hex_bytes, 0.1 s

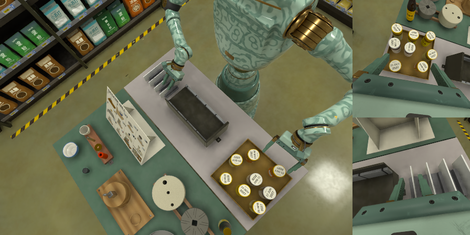R -200 1078 560, -53 71 -46, -65 0 76, 36. L 288 937 120, -43 80 -42, -71 -1 71, 110. Base. Camera 1173, -13 94 32, 99 13 0

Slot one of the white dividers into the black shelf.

800800800800800800AC5800800800800800800000800800800
